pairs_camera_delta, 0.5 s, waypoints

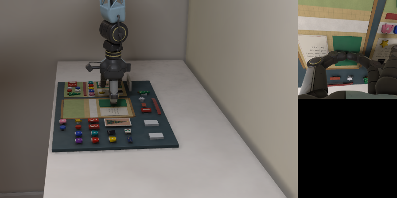R -139 5 1910, -4 91 41, -14 -42 90, 0, tips 0 -14 158, 30 125 157, 0 7 160, -30 123 158. Camera 1542, 3 -94 -34

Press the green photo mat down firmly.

position x=+0 y=+13 z=+4 thumb thumb_x=+0 thumb_y=+2 thumb_z=-1 index index_x=+0 index_y=-3 index_z=+3 middle middle_x=+0 middle_y=-2 middle_z=-1 ring ring_x=+0 ring_y=-1 ring_z=+0
